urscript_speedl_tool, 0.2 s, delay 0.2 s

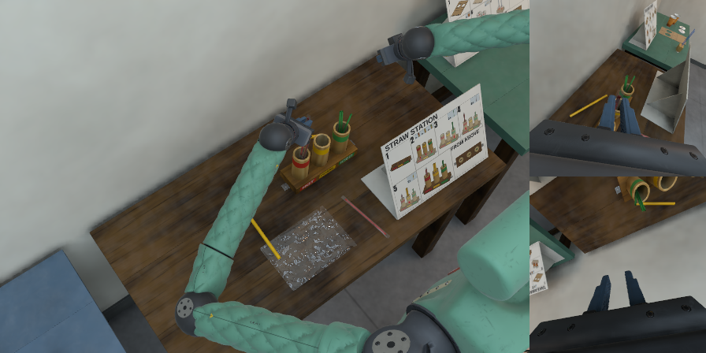R 355 1431 1198, -23 84 49, -91 0 -42, 26. L 120 1539 1037, 45 60 66, 83 0 -56, 10. Base. Camera 1876, 0 87 48, 100 0 0

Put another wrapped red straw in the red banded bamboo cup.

speedl(in_tool([0.000, 0.000, 0.000, 0.00, 0.00, 0.00]), a=5) # right
rq_move(194) # right
speedl(in_tool([-0.147, -0.002, 0.113, 0.00, 0.00, 0.00]), a=5) # left
rq_move(254) # left
set_base([0.000, 0.000, 0.00])
